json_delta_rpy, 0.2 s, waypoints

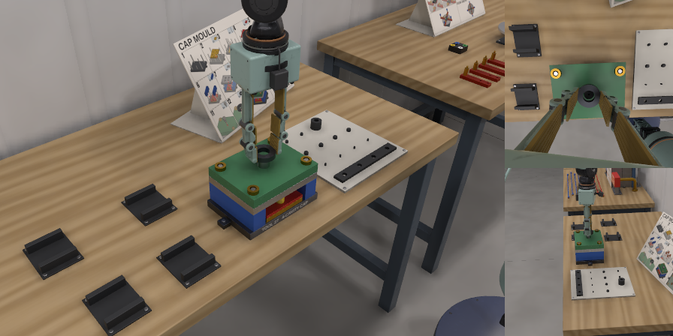R 534 -572 156, -1 0 -100, -98 18 1, 51. Camera 1166 99 780, -53 -60 -60, -75 66 0

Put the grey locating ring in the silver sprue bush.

{"arm": {"position": {"x": -0.1, "y": 0.0, "z": -2.7}, "rotation": {"roll": -0.1, "pitch": -0.4, "yaw": 0.0}, "grip": 0.23}}
